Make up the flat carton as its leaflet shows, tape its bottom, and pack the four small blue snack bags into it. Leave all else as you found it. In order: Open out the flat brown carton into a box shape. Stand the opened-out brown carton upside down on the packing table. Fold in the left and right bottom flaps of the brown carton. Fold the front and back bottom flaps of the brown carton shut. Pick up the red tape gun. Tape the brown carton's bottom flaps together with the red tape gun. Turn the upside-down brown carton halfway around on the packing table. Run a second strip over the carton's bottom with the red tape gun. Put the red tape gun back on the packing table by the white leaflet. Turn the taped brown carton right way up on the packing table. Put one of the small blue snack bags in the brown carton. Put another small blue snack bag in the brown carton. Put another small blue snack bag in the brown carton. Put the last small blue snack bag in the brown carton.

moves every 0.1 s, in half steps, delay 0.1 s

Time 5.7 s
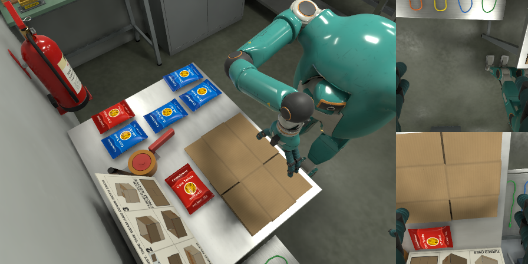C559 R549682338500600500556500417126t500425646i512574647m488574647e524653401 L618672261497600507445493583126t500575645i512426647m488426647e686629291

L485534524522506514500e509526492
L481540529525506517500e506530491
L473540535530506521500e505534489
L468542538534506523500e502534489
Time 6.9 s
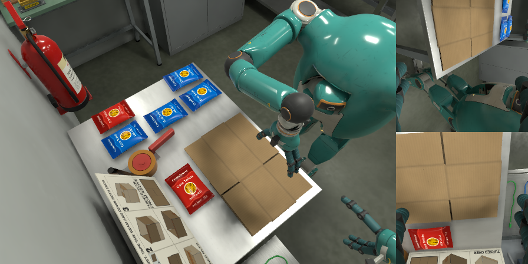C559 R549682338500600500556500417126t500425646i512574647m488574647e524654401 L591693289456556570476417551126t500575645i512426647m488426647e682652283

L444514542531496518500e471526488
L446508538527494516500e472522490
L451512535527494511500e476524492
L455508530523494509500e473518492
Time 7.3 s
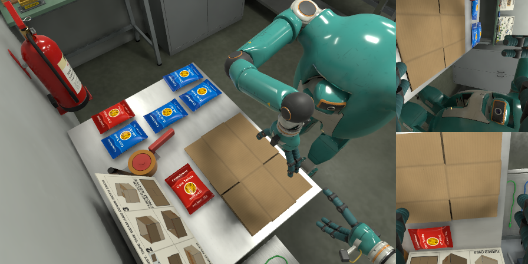C559 R549682338500600501556500417126t500425646i512574647m488574647e524654401 L579696298448534578485406531126t500575645i512426647m488426647e675657281

L462508525518494505500e477512494
L468508521515496504500e477510494
L475504517512496504500e483506497
L482506512508496502500e489506498
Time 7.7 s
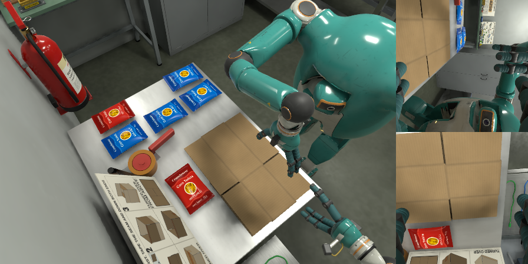C559 R549682338500600501556500417126t500425646i512574647m488574647e524654401 L571697303444522580488403519126t500575645i512426647m488426647e670660280

L488502508e492502498
L493504504
hold
hold
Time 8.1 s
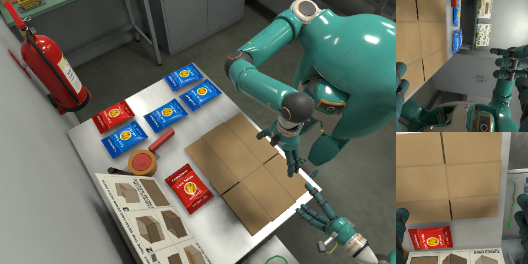C559 R549682338500600500556500417126t500425646i512574647m488574647e524653401 L569697304443521580488402517126t500575645i512426647m488426647e669660279

hold
R469520537497500499500e457494550
R440542576495498496500e423484604
R428552594494498494500e420478630
R429548592494500494500e438492627
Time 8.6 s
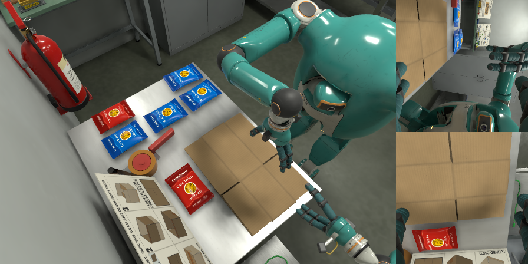C559 R541688348501600498557497418126t500425646i512574647m488574647e511650419 L570697304443521580488402517126t500575645i512426647m488426647e669660279

R430550590494500494500e451522621 L503502501502500499500
R430548587494498494500e464534620
R430550590495498496500e476532619
R430548590495500496500 L500498500
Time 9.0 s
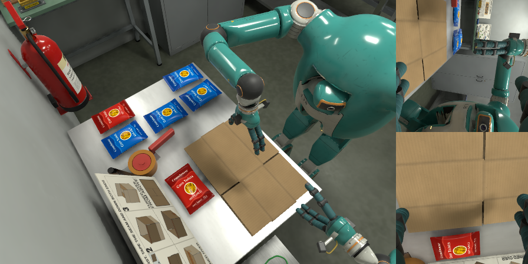C559 R526699368505600493557491418126t500425646i512574647m488574647e503656446 L570697304443521580488402517126t500575645i512426647m488426647e669660279

R432550589495500496500 L500504500
R438550577495498496500 L500510500
R463562546 L498540501501500502500
R489574512e508544519 L497572502
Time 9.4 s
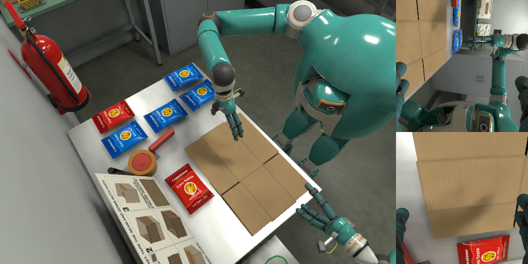C559 R512710385508599489557486419126t500425646i512574647m488574647e503662466 L570699304443521580488402517126t500575645i512426647m488426647e669663279

R502578496 L496588505
R503570493 L496582505
R502546499 L498552504
hold
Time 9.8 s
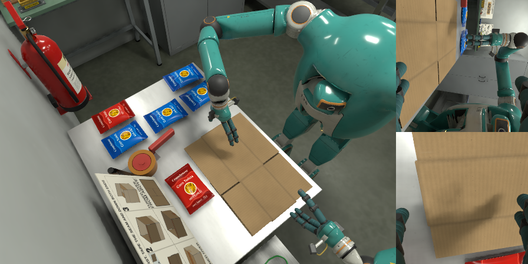C559 R512726385508599489557486419126t500425646i512574647m488574647e505670466 L569717305444520580488402516126t500575645i512426647m488426647e665673280

L500502500
hold
hold
hold
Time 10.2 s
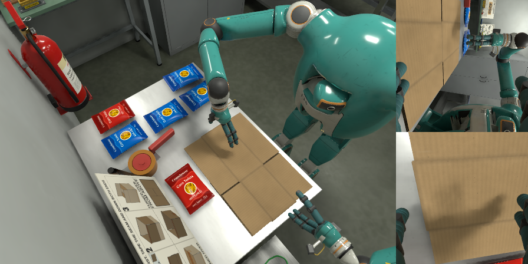C559 R512726385508599489557486419126t500425646i512574647m488574647e505670466 L569718305443520580488402516126t500575645i512426647m488426647e665673280

R498524501 L496512508
R498546501 L493526514500498500500
R498554501 L491534516
R498546501497498499500 L492530513e491512501
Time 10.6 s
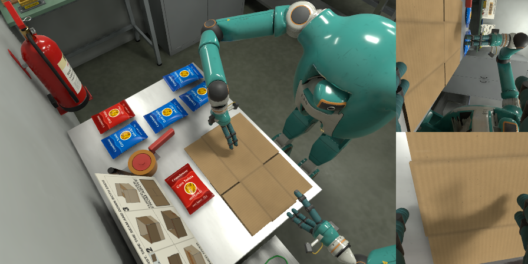C559 R512733386508599489557486419126t500425646i512574647m488574647e506674466 L568721307443520580488402516126t500575645i512426647m488426647e664676281

R500538500 L496528508
R500530500500500500500 L499524506
R500518500 L499516503
R498516501 L499512503499500498500i500496499
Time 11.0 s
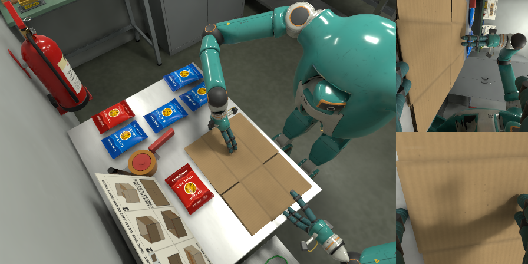C559 R512739385507599489558487420126t500423645i512574647m488574647e506677466 L567726308443520579489402517126t500575645i512430648m488430648e662678281

Rt500502501 Li500493498m500493498
Rt500503501 Li500491497m500491497
R498512501 L498506504i500490496m500490496
R502504496t500503502 L491500511i500489495m500489495
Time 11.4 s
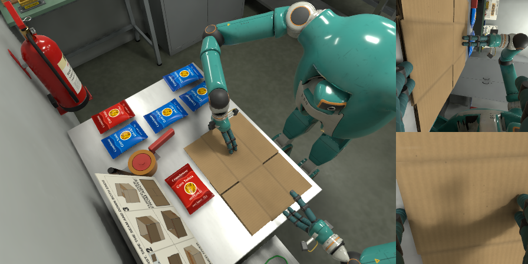C559 R512739385506599490558488419126t500423645i512574647m488574647e506677465 L567726308443521579488402518126t500575646i512432649m488432649e662678281

R508498490t500504502 L486494519i500488495m500488495
R514496481 L486494522i500488495m500488495
R518496473t500507503 L487498520i500490496m500490496
R520494472t500511505 L486504522504500502500
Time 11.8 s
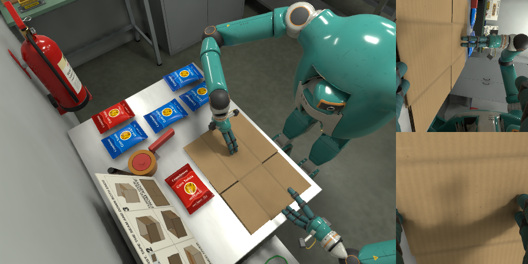C559 R513739384507599490558488419126t500416641i512574647m488574647e506677463 L565725311443523579487403519126t500575646i512424646m488424646e662676281

R518488473t500517508 L487508520m500495498
R516484477495498496500t500522510 L489510519i500497498m500497499
R514480481492498496500t500527512 L491510518510502508500i500498499m500498499
R508480490494500494500t500526510 Li500499499m500499499
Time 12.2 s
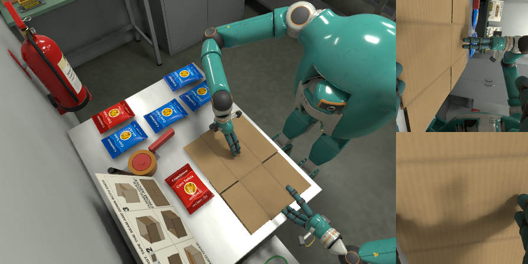C559 R516736380508599489558486420126t500419643i512574647m488574647e506677460 L564724312443524578486403520126t500575645i512422645m488423645e662676281

R502476496491500494500t500519506 L497508509510500508500i500498499m500498499
R499470498491500494500t500510503 L499506503509500506500i500497499m500497499
R502462499494500494500t500493498 L502504496508500504500i500497499
R502452496t500486496 L504504492508500504500m500497499
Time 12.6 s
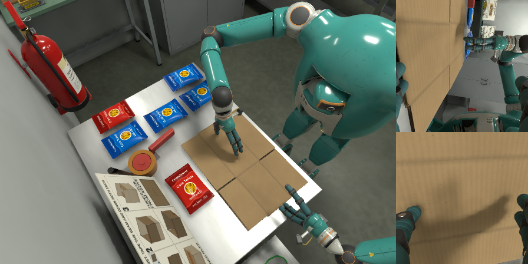C559 R516730379511598484557480420117t500440650i512574647m488574647e505675463 L564725313442519579489402515126t500575645i512425646m488425646e661679281

R502446496499500498500t500487496e493468497 L508504490506500506500i500497499
R507440488t500493497 L510502486506500506500m500497499
R514440481 L512502485508500504500i500497499
R523442470 L510502486508500504500i500498500
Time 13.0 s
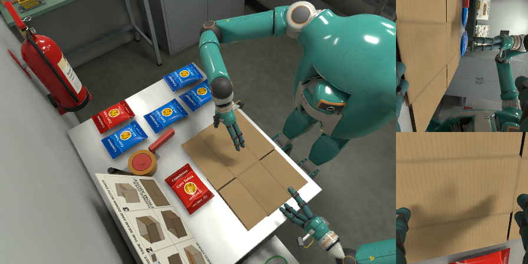C559 R517718377512598483557479421126t500426646i512574647m488574647e504668460 L565725311442513580493401511126t500575646i512424646m488425646e662682282

R528442462 L508500490508500504500m500498500
R532446455 L504500492505500504500i500499500m500499500
R534452451 L504498495505500504500
R538460446 L504496495508500504500i500501500
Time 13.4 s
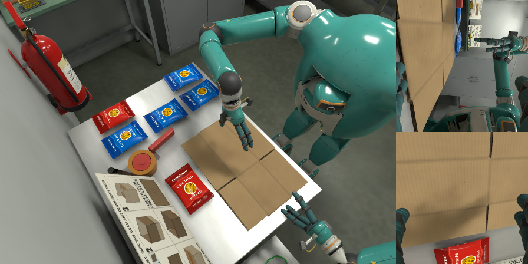C559 R524706368512598483557479421126t500425645i512574647m488574647e503663448 L567724309441507581496400506126t500575646i512424646m488424646e662684283

R542468444 L504496495508500504500i500502500m500502500
R543474442499500498500 L502496496505500504500
R543478442496500498500 L502494496505500504500i500501500
R540484445492502496500 L501494497
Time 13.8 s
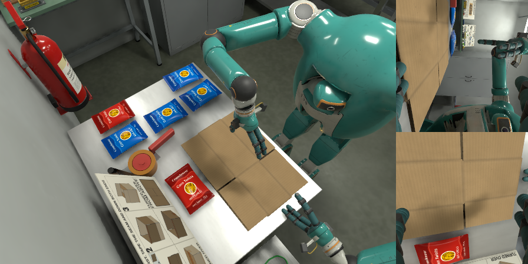C559 R533698356513598483557478421126t500425645i512574647m488574647e506661434 L568723308441501581499400501126t500575646i512426646m488426646e662685283

R531488453487504492500 L502496499
R508490480472508483500
R487494506458514473500
R477500520451516470500e488564616
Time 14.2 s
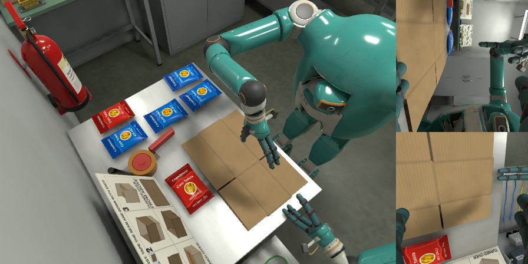C559 R538696348521592467550461423126t500425645i512574647m488574647e505667439 L568722307441500581500400500126t500575646i512426646m488426646e662685283

R477504523450516471500
R481508522451516473500 L498500501
R484512523449516474500
R486514522448516477500 L498500504
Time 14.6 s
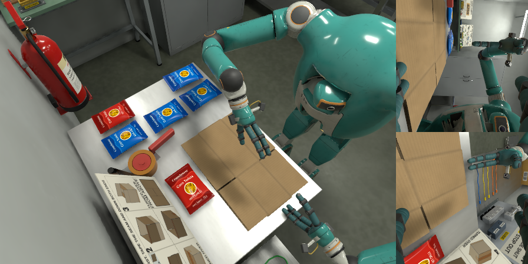C559 R534696352532567434529426439126t500425645i512574647m488574647e508683464 L568722308441500581500400500126t500575646i512426646m488426646e662685283

R487514520452514479500 L498500504
R492508513470508487500
hold
hold
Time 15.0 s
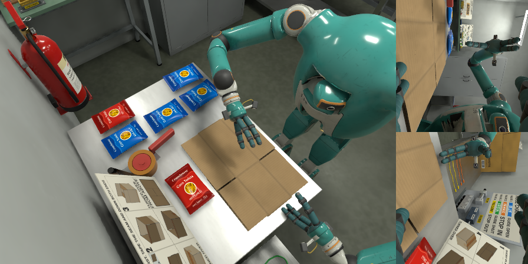C559 R531697355532542415515409461126t500425645i512574647m488574647e515694476 L567722308441500581500400500126t500575646i512426646m488426646e662685284

R502502499 L500502500
hold
hold
R500502500 L498500501
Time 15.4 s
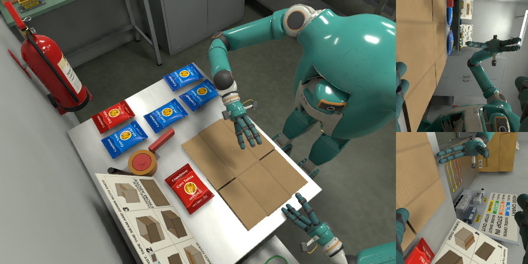C559 R532698355533542415515409461126t500425645i512574647m488574647e515694476 L567722308441500581500400500126t500575646i512426646m488426646e662685284

R501502502
hold
L501500502
hold
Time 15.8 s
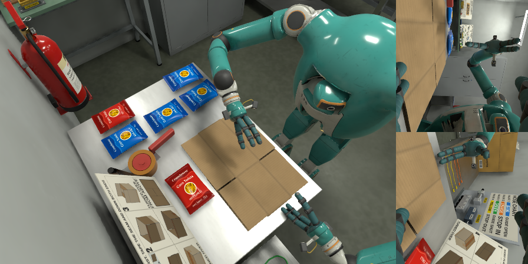C559 R532698355533542415515409461126t500425645i512574647m488574647e515694476 L567722309441500581500400500126t500575646i512426646m488426646e662685284

hold
R478524529522496512500 L497502502496500498500
R458546559544490523500 L494502506491500494500
R451552571552486528500 L494502509490500492500
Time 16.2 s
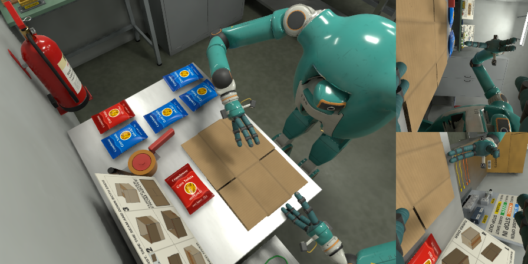C559 R527703362531558425524418447126t500425645i512574647m488574647e512687478 L567722309441504581498400503126t500575646i512426646m488426646e662684283

R453552570552486528500 L494504509490500492500
R453552570552486528500 L494504509490500492500
R453554570552486528500 L494502509490500492500
R453554570555486528500 L494502509488500493500
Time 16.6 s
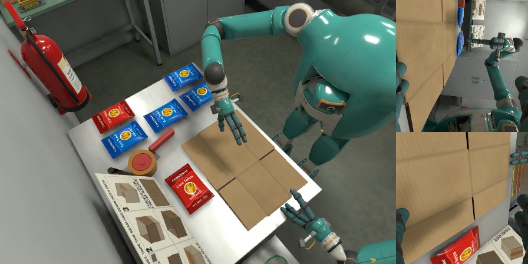C559 R517715378522587456545451426126t500425645i512574647m488574647e508676477 L565723311442513580492401511126t500575646i512426646m488426646e662681282

R455556566552488528500 L494502506488500493500
R466560549540490521500 L494504506493502493500
R479564533529492514500 L494504509495502496500
R488564515516496509500 L496506508
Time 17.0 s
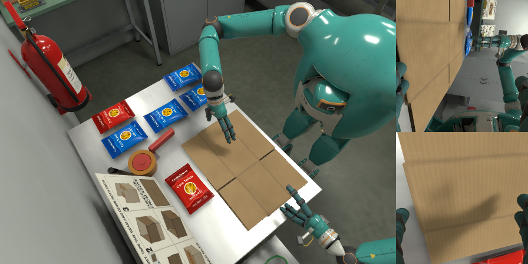C559 R509729390510599486557483419126t500425645i512574647m488574647e507674472 L564724313443521580488402517126t500575646i512426646m488426646e662678281

R498562501 L497508507e494498499
R506548494 L496508508
R508530490 L494506509
R512514485 L490506514
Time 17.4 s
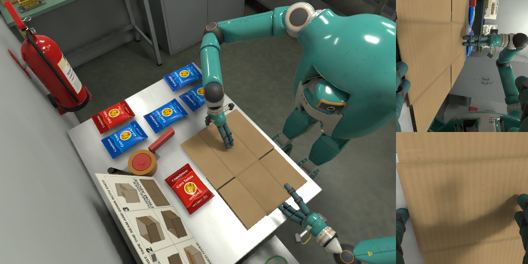C559 R509739390508599489557486419126t500424645i512574647m488574647e508679471 L563725314443521579488402517126t500575646i512428647m488428647e660678281

R516508480 L489504517
R512504482 L491504516i500497499m500497499
Rt500510505
Rt500514507
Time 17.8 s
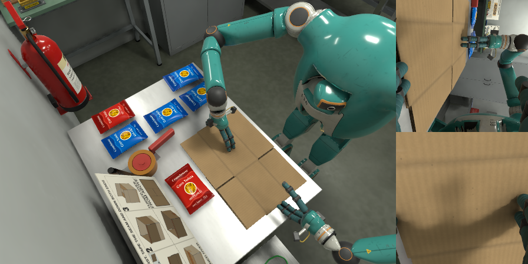C559 R510740388507599490557488419126t500415640i512574647m488574647e508680468 L562725315443523579487403519126t500575646i512427647m488427647e660678281

Rt500516508
R504500492495500496500t500518508 Li500497499m500497499
R508494490491500494500t500520509 L493504514
R510488486486498490500t500522509 L491504516
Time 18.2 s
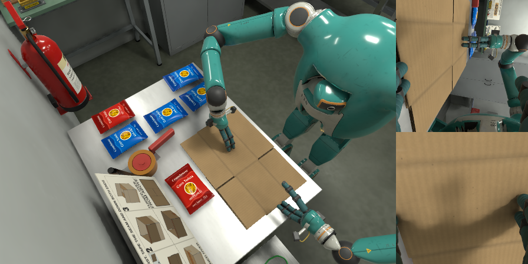C559 R510739388508599489557486419126t500416641i512574647m488574647e508680469 L562725315443524579486403520126t500575646i512427646m488427646e660677281

R512484485486498490500t500524509 L491506516508500504500m500497500
R512480482t500526510 L491506516509500506500
R514476481492498496500t500528510 Li500498500m500498500
R514474478492498496500t500530510 L493508514510502508500
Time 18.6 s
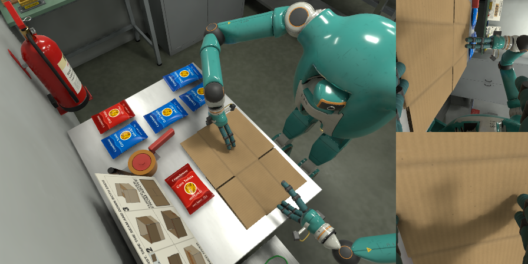C559 R510736388511598485557481420126t500415641i512574647m488574647e508679471 L562725315443524578486403520126t500575646i512425646m488425647e660677281

R514474478t500532511 L493508514513502508500
R516476477t500534511 L493508514
R516484477t500535511 L493508514i500500501m500499499
Rt500537511 L493508514510502508500m500500499
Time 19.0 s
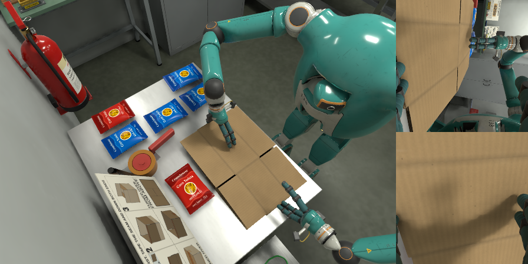C559 R510732387511598484556481420126t500416641i512574647m488574647e507677471 L562725315443523579486403518126t500575645i512424646m488425647e660677281

Rt500539511 Li500501500
Rt500541511
R517494479t500541511
R519478475t500542510 Lm500501501
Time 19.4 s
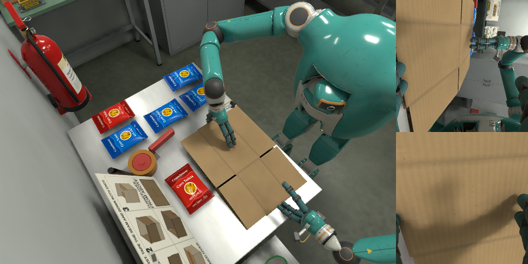C559 R510731388511598485556481420126t500418642i512574647m488574647e507677470 L562725315442523579487403519126t500575645i512425646m488425646e661678281

R522460471495498496500t500542510 L494506513513502508500i500501501
R524448467 L498506511517502511500
R526446463 L498506508518502512500i500502501m500502501
R531444460 L498504508518502512500i500502501m500502501
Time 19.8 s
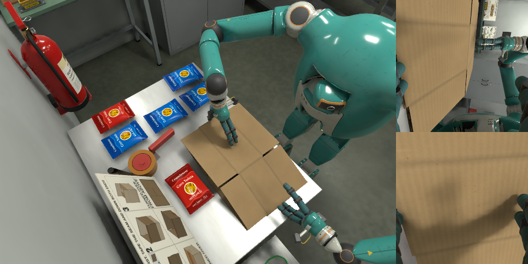C559 R512721385510598486556483419126t500421643i512574647m488574647e505673467 L563725313442519579489402515126t500575645i512425646m488425646e661679281

R535442455e491478465 L498504508517502511500
R539444447 L498502508517502511500i500503502m500502502
R539450447 L499502506517502511500m500503502
R543458445t500525505i500496502m500496502 L499500506514502510500
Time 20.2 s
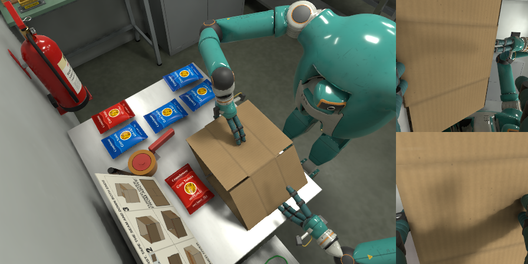C559 R518707377511598484557481420122t500439649i512578645m488577645e503667458 L564725312442512580493401510126t500575645i512424646m488424646e661682282

R545464441t500518503i500495502m500495502 L497498507514500510500i500504501
R547472440t500511503i500493503 L497496507516500509500i500504501m500504501
R545478441t500503501i500492503m500492503 L499494506516502509500i500505502
R547482440499500498500t500498500i500491503m500492503 L498492504511502509500i500505502m500505502
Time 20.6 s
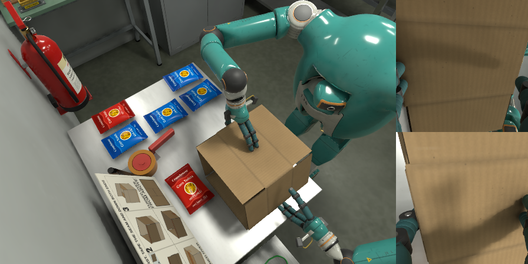C559 R527700365512598483557479420115t500445652i512577645m488577645e504664444 L565724312442505581497400504126t500575645i512424646m488424646e661685283

R544484440496500498500t500495499i500491503m500492503 L498490504509500506500m500505502
R538486448488502493500t500494499i500493503 L501492502i500505502
R527488461482504488500t500495499 L501494502
R509490482470510479500t500501500i500501500m500501500 Lm500503501
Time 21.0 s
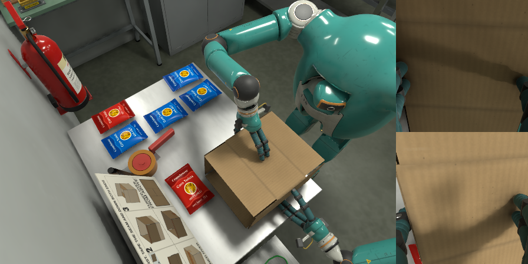C559 R534697354516596477554472421126t500426646i512569648m488570648e506665436 L565723311441500581499400500126t500578644i512428647m488428647e661686284

R493492500457514471500t500505502i500504499m500503499 Lt500497501
R484500513451514470500t500508503i500504498m500504499 Lt500496502i500501500m500501500
R483508518448514472500t500510504i500503499 L494500509t500496502m500501500
R486512519445516472500t500511504i500502499 L494500509t500495502i500501500m500501500
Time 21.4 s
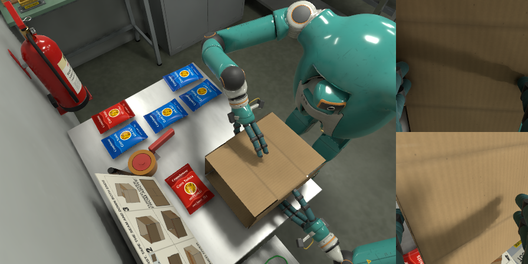C559 R531696356528579446538439431126t500421644i512573647m488574647e506678456 L565723311441500581500400500126t500577644i512428647m488428647e661686284

R488512518445516472500t500512504 L494498509t500495502i500501500m500499500
R492516517446514473500 L492498510t500495502i500501500
R494516513447514475500t500514505 L492500513t500495502i500501500
R501514504463510481500e547560553 L492500513i500500501
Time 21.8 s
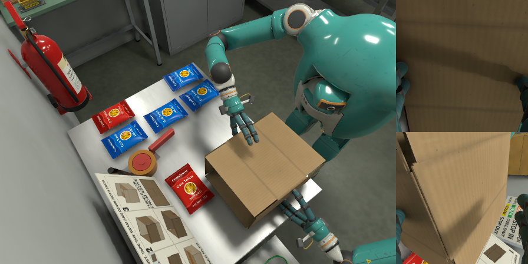C559 R527697361531550419519414454126t500422644i512574647m488574647e515693477 L565723311441500581500400500126t500577645i512427647m488427647e661687284

Rt500515506 Lt500494503i500500501
R510508486488500493500
Rt500514505 Lt500494503
Rt500514505 L490498514497502499500t500493503i500500499
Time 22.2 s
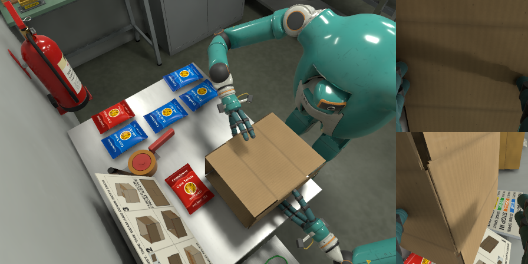C559 R527697362530547417517412456126t500424645i512574647m488574647e516694480 L565723311441499581501400499126t500576645i512426647m488426647e661687284

hold
R510502486490498492500t500513505 L490494514498502497500
R502480484493498486500 L489472517503502491500
R492456484496500476500 L489450519508502483500t500493503
R481450489498502465500t500516506 L487442523516502473500i500501501m500501500
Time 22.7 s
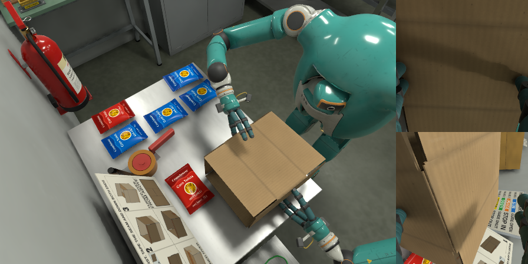C559 R525693361533547418511412454126t500421644i512574647m488574647e515692478 L564717312441499581495400495126t500575646i512425646m488425646e662683283

R471456496501502458500t500518507 L484448530520502465500t500494502e497456485
R463460498502502453500t500520507 L482454534523502463500m500502501e491458487
R461462499502502453500t500521508 L480454535523502463500i500503501m500503501
R462474501502504453500t500522508 L479460533523504463500
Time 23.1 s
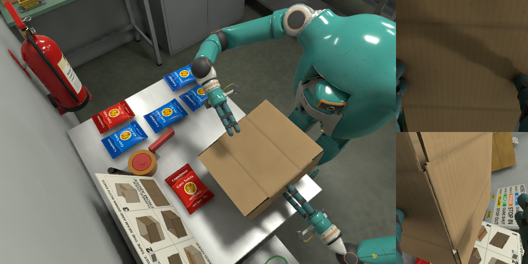C559 R516684363545542421486416447126t500421644i512574647m488574647e512689474 L562707316441500581470407478126t500574646i512424646m488424646e662675280

R465488502504508452500t500522508 L482470534523504463500m500504501
R465494502504510452500t500522507 L480472535523502463500i500503502
R463494503505512453500 L479472538526504463500
R463500503505512453500t500521506 L479476538526504463500t500494502i500504502m500504502
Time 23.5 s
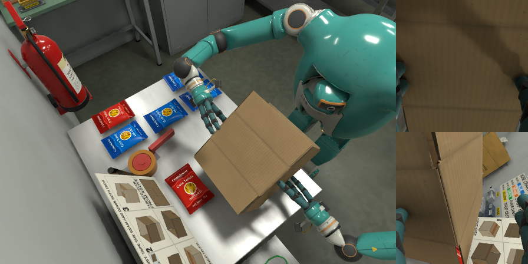C559 R506683366553534422459430442126t500425646i512574647m488574647e511688472 L559701320441500581447424461126t500575645i512425646m488425646e660670279

R466504503505514453500 L479480538523504463500
R468516507506518455500 L477486537523504463500t500494502
R471526510507520457500 L476494540524504465500
R470532513507522457500t500517505 L477496542524506465500
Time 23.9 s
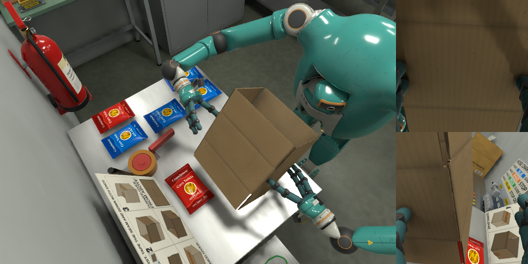C559 R497686370555525421436452440126t500428647i512574647m488574647e512689472 L555699325441500580430449449126t500576645i512425646m488426646e658668279

R469534511507522457500t500516504 L476498540526506463500
R475544509510522457500t500515504e514522522 L478506539526504463500i500504502e465498497
R482556509514522460500t500513504 L478516536524504465500m500504502
R487558506514520464500t500511503 L482520534522504468500
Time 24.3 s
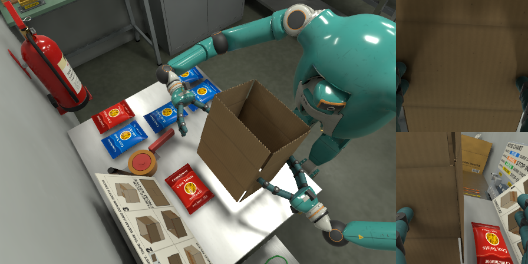C559 R490696375553519417420480444126t500430647i512574647m488574647e513692474 L552701329441501581421480442126t500575645i512425647m488426646e653668278

R493554500512518471500t500510503 L484524530518504473500
R500550493510514479500t500508502 L488526522514504481500t500493503i500505501
R504544488507512486500t500507502 L491524518511504488500
R506526484t500506502 L492518517506504494500
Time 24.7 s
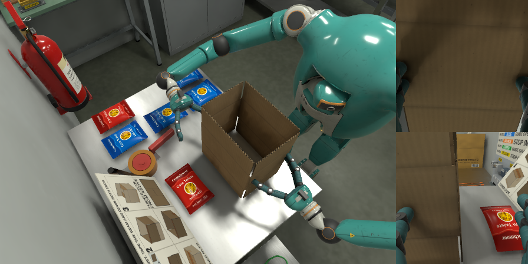C559 R488705377553517417416498446126t500430647i512574647m488574647e515695473 L551706331441500581419499441126t500576645i512426646m488426647e650671279

Rt500506502
Rt500505502
R507508486t500505502
Rt500505501 L492506517501502497500i500504502
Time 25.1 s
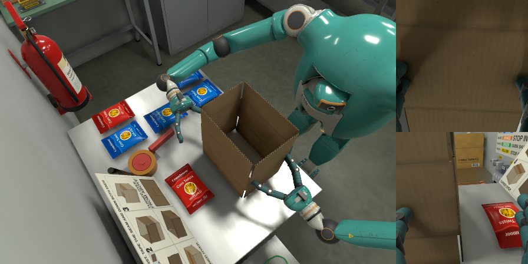C559 R488706377553517417415500447126t500428647i512574647m488574647e515695473 L551707331441500581419499441126t500576645i512426646m488426647e650671279

R511506483t500505501 L495506518502486499500t500492503
R511506481t500505501 L496504519502470499500t500492503
R513506480t500506503 L499504520500462500500
R514506478t500508504 L498502518500458500500m500505502
